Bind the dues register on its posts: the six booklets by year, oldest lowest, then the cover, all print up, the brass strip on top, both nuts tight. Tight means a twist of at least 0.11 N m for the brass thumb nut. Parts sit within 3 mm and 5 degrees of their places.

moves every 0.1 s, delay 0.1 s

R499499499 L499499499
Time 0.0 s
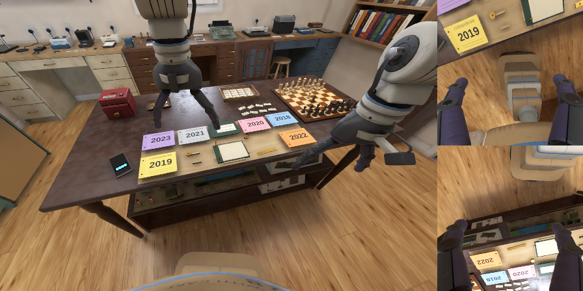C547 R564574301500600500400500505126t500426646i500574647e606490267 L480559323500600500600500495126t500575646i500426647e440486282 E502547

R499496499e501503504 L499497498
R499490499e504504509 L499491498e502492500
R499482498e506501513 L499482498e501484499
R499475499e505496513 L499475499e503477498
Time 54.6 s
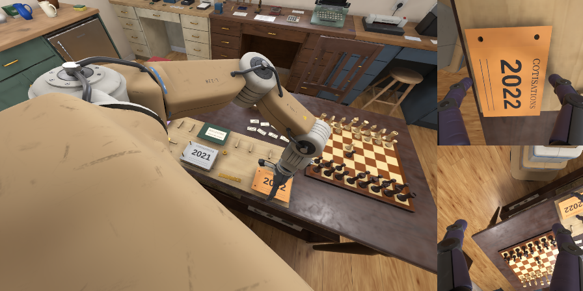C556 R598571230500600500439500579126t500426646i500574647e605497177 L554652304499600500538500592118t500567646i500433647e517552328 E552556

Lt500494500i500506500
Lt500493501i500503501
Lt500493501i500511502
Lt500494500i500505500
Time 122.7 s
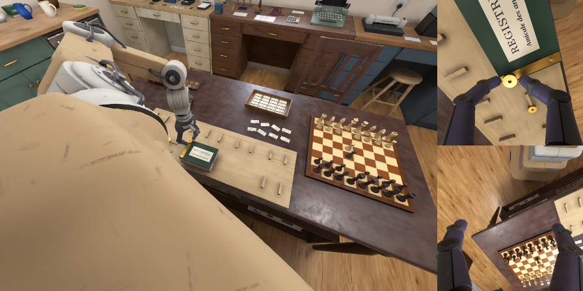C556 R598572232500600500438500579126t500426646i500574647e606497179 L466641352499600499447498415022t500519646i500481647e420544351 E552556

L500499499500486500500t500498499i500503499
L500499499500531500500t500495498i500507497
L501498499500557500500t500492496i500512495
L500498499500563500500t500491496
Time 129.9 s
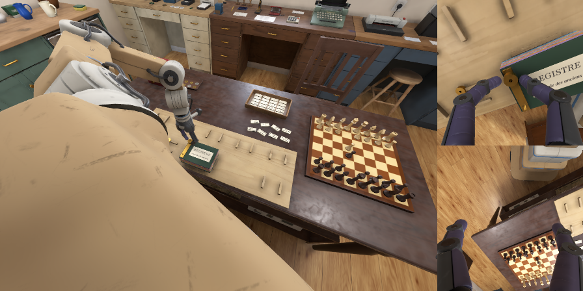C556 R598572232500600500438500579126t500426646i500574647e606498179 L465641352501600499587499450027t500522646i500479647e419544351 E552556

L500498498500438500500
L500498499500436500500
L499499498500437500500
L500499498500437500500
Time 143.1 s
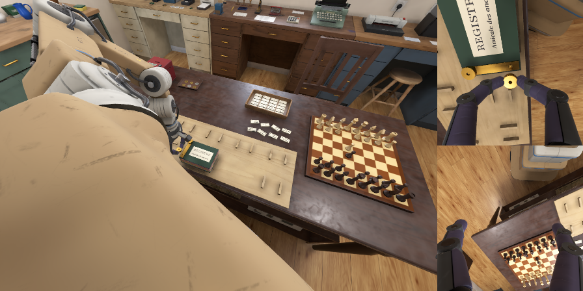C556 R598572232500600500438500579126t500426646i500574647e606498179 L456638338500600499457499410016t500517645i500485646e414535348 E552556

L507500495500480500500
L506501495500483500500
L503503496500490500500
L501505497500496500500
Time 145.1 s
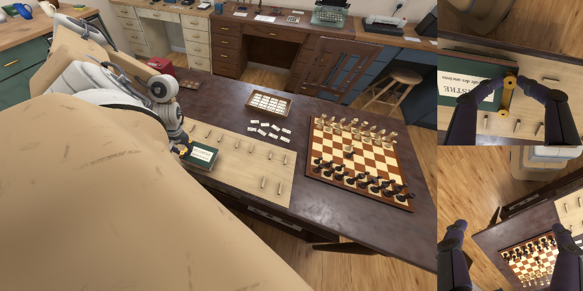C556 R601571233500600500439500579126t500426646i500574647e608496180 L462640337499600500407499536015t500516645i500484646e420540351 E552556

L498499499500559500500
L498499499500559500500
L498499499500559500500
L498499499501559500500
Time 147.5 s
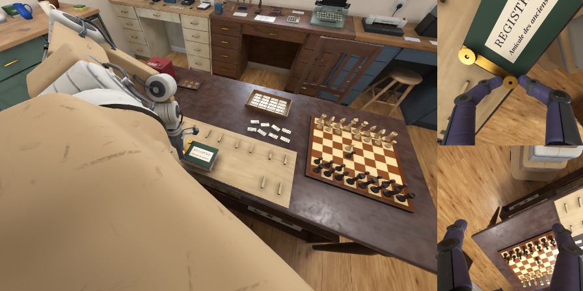C556 R598572232500600500438500579126t500426646i500574647e606498179 L459641336501600499524498403023t500521646i500481646e416540349 E552556

L499497499501476500500t500501500i500498500
L498496499501455500500i500498501
L498497498500444500500
L499498498500442500500
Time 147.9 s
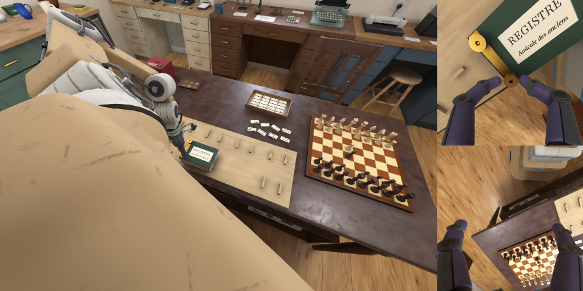C556 R598572232500600500438500579126t500426646i500574647e606498179 L459641336501600500569499428026t500522646i500479647e416539349 E552556

L499499498500441500500
L500499498500441500500
L500499498500440500500
L500498499500440500500
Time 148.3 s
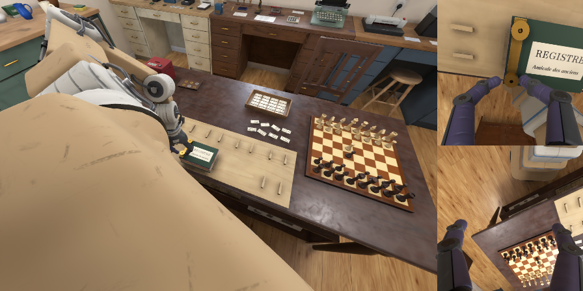C556 R598572232500600500438500579126t500426646i500574647e606498179 L459641336501600500600499503027t500522646i500478647e416539349 E552556

L500498499500442500500
L500498499500440500500
L500499498500442500500
L500499498500441500500
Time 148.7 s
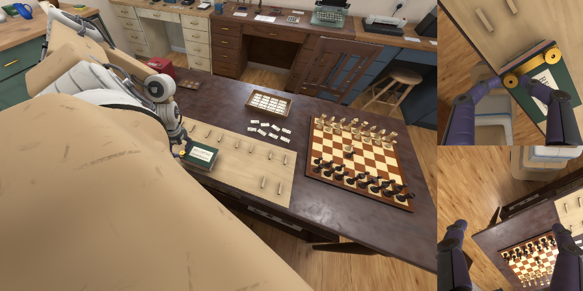C556 R598572232500600500438500579126t500426646i500574647e606498179 L459641336501600501566499575027t500522646i500478647e416540349 E552556

L500499498500440500500
L500499499500441500500
L500498499500441500500
L500498499500441500500
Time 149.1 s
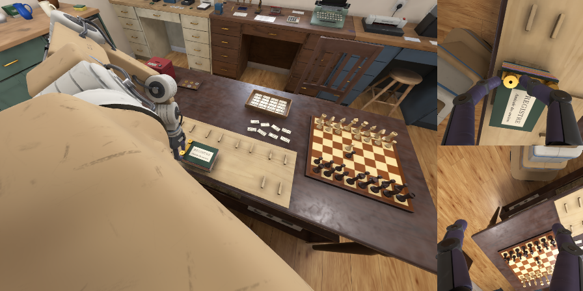C556 R598572232500600500438500579126t500426646i500574647e606498179 L459641336500600501498499600027t500522646i500478647e416540350 E552556

L500499499500441500500
L500499499500441501500
L500499499500441500500
L500499499500442500500
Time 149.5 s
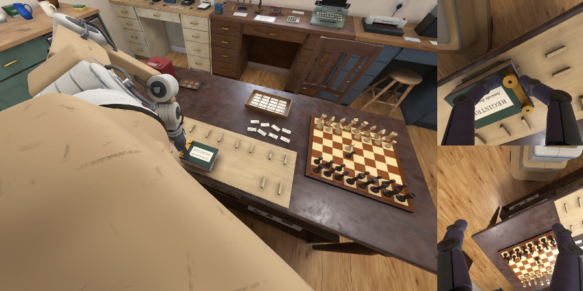C556 R598572232500600500438500579126t500426646i500574647e606498179 L459641336499600500419499559027t500522646i500478647e417542350 E552556

L499498499500441500500
L499498499500441500500
L499498500500440500500
L500499499500441500500
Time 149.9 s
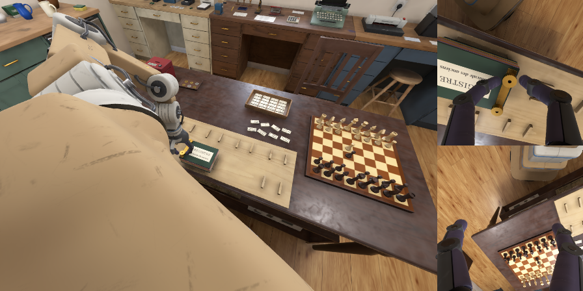C556 R598572232500600500438500579126t500426646i500574647e606498179 L459641336499600500400499490027t500522646i500478647e417541350 E552556

L500500499500440500500
L500501499500440500500t500496500i500505500
L499500499500441500500
L499499499500446500500t500496500i500505500
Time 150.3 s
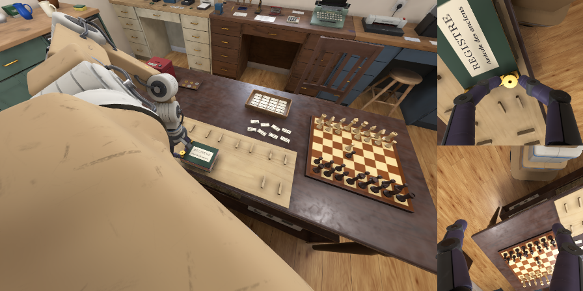C556 R598572232500600500438500579126t500426646i500574647e606498179 L459641336500600499450498413021t500519646i500481647e416541350 E552556

L499498499501465500500t500496500i500505500
L500498499501489500500t500498499i500505498
L500499499500522500500t500494498i500510496
L500499499500547500500t500492497i500513495
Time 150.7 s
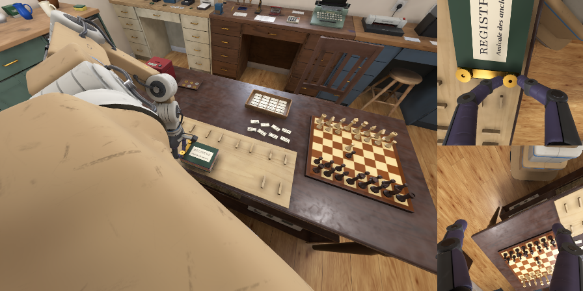C556 R598572232500600500438500579126t500426646i500574647e606498179 L459641336500600499467499406017t500517646i500484646e416541350 E552556

L500498498500560500500t500492497
L500498498500564500500t500491497
L500498498500564500500i500512495
L500498498500563500500i500513495
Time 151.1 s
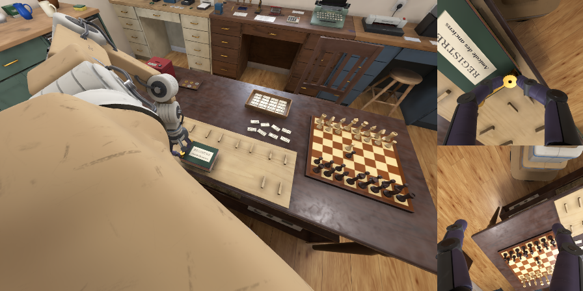C556 R601571233500600500439500579126t500426646i500574647e609496180 L462640337499600499407499463015t500516646i500484646e420540351 E552556

L500498498500564500500
L499499498500563500500
L499499498500563500500
L499498498500564500500
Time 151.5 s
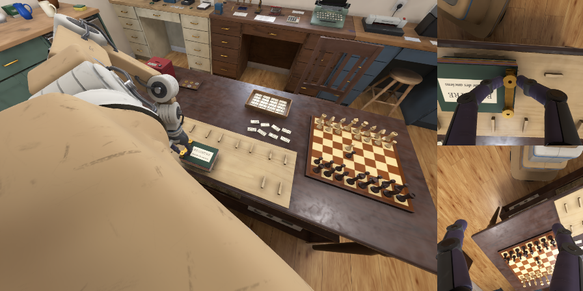C556 R601571233500600500439500579126t500426646i500574647e609496180 L462640337499600500413499550015t500516646i500484646e420540351 E552556

L499498498500564500500
L498498498500564500500
L498499498500564500500
L498499498501562500500
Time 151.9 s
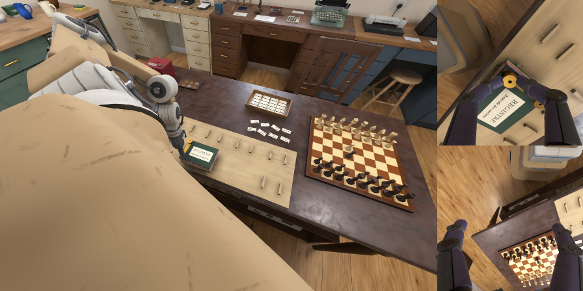C556 R601571233500600500439500579126t500426646i500574647e608496180 L462640337500600501485499599015t500516646i500484646e420540351 E552556

L498498498501562500500
L498498498500563501500
L498498499500565501500
L498499499500564500500
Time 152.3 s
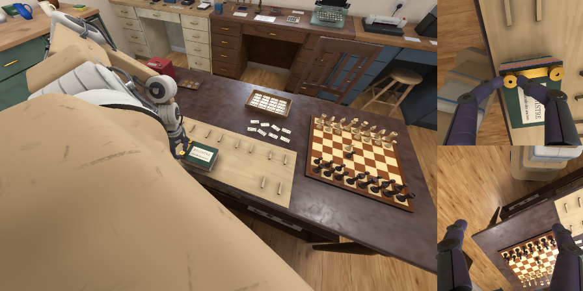C556 R598572232500600500438500579126t500426646i500574647e605498179 L459641336500600501567499574015t500517646i500485646e416541350 E552556

L498499499500563500500
L498498500500563500500
L498498500500565500500
L498499500501563500500
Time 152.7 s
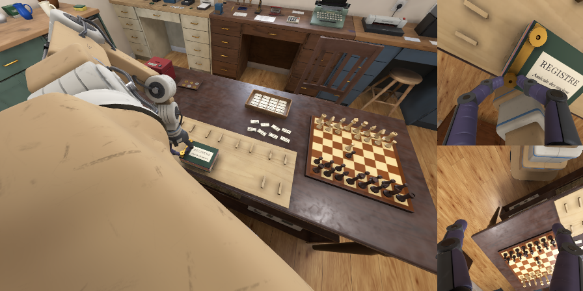C556 R598572232500600500438500579126t500426646i500574647e606498179 L459641336501600500600499494015t500517646i500485646e416540350 E552556

L499499500501562500500
L499498500500563500500t500493498i500509497
L499498500500562500500t500498499i500503499
L500498500500560500500t500501500i500499500
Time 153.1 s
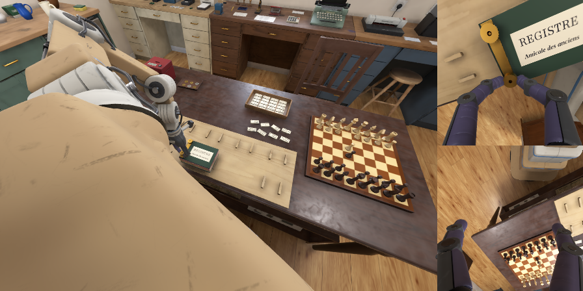C556 R598572232500600500438500579126t500426646i500574647e606498180 L459641336501600499559499419016t500517646i500484646e416540350 E552556

L500499500500539500500t500503500i500497500
L500499499t500504500i500496500
hold
L500498499500500500500i500497500
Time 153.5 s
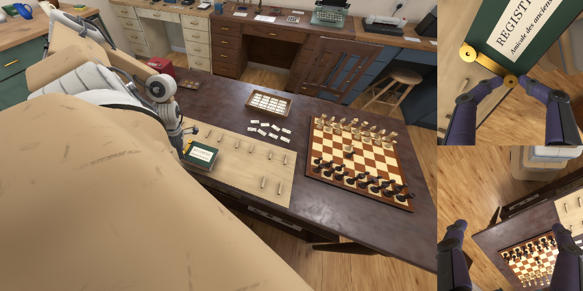C556 R598572232500600500438500579126t500426646i500574647e606498179 L459641336500600499528499404024t500522646i500481647e416540350 E552556

L500498499
hold
L499499498500496500500i500499500
L499498498500475500500
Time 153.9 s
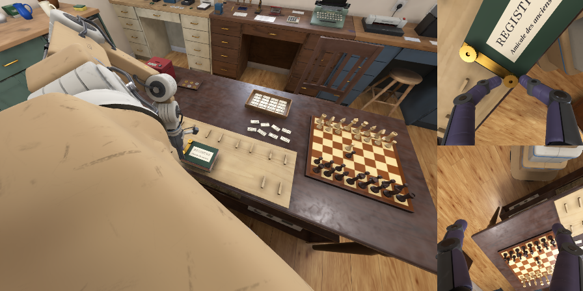C556 R598572232500600500438500579126t500426646i500574647e606498179 L459641336500600499529499404026t500522646i500479647e416540350 E552556

L499497499500452500500
L500497499501439500500
L500498498501438500500
L500498498500437500500
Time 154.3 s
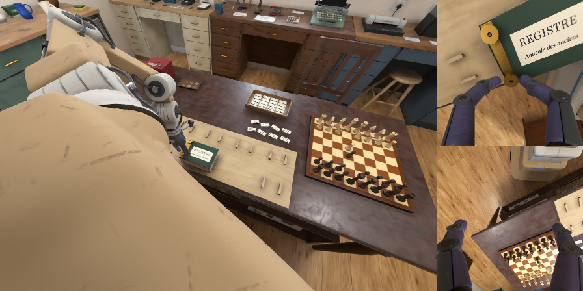C556 R598572232500600500438500579126t500426646i500574647e606498179 L459641336501600500587499450027t500522646i500479647e416539350 E552556

L499498498500437500500
L499499499500437500500
L500499498501436500500
L500499498501436500500
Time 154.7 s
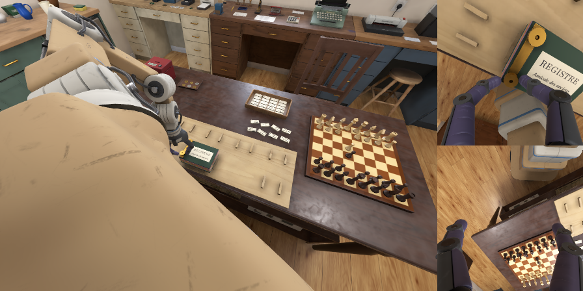C556 R598572232500600500438500579126t500426646i500574647e606498179 L459641336501600500597499526027t500522646i500479647e416539349 E552556

L500498498500437500500
L500499499500437500500
L500499499500437500500
L500499499500437500500
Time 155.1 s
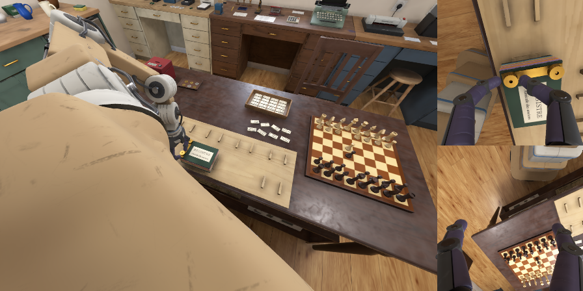C556 R598572232500600500438500579126t500426646i500574647e606498179 L459641336500600501530499595027t500522646i500479647e416541350 E552556

L500498499500438500500
L500498499500436500500
L500499499500436500500
L500499499500437500500
